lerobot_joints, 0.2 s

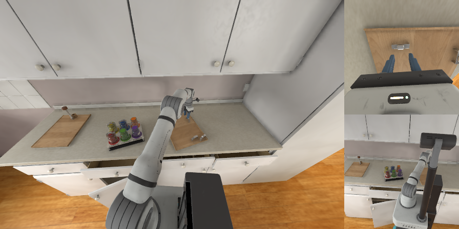R joints 107 63 51 0 66 45, -158 -690 79, 0 1 -100, -47 88 1, 39. Torso joints 587. Base. Head -87 41. Camera -72 66 742, 4 -75 -66, -100 -5 0
{"j1.pos": 107.4, "j2.pos": 63.0, "j3.pos": 51.3, "j4.pos": -0.2, "j5.pos": 66.4, "j6.pos": 44.8, "grip.pos": 35, "t1.pos": 587.3, "forward.pos": 0.0, "left.pos": 0.0, "turn_left.pos": 0.0, "pan.pos": -86.9, "tilt.pos": 40.9}

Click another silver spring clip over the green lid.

{"j1.pos": 108.4, "j2.pos": 65.9, "j3.pos": 46.3, "j4.pos": 0.0, "j5.pos": 68.0, "j6.pos": 46.3, "grip.pos": 35, "t1.pos": 587.4, "forward.pos": 0.0, "left.pos": 0.0, "turn_left.pos": 0.0, "pan.pos": -86.9, "tilt.pos": 40.9}
